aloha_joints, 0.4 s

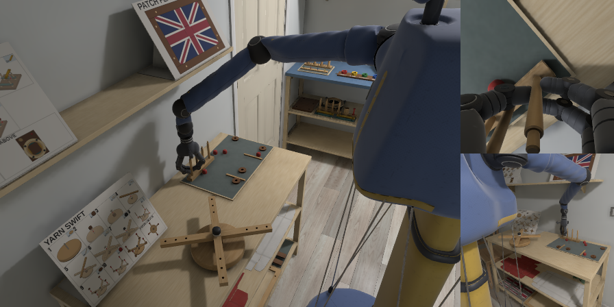R joints 80 25 -115 64 -60 4 101, 900 -247 51, -1 0 -100, 86 51 -1, 4, tips 0 -15 159, 15 13 161, -15 9 160. Torso joints 942. Base. Camera 282 994 1112, 25 -78 -58, -96 -28 -4
[1.403, 0.441, -2.010, 1.120, -1.051, 0.070, 1.769, 0.02, 0.000, -0.015, 0.159, 0.015, 0.013, 0.161, -0.015, 0.009, 0.160, 0.942, 0.000, 0.000, 0.000]

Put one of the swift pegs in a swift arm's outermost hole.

[1.425, 0.447, -2.021, 1.144, -1.053, 0.077, 1.785, 0.00, 0.000, -0.014, 0.158, 0.015, 0.008, 0.159, -0.015, 0.009, 0.159, 0.943, 0.000, 0.000, 0.000]
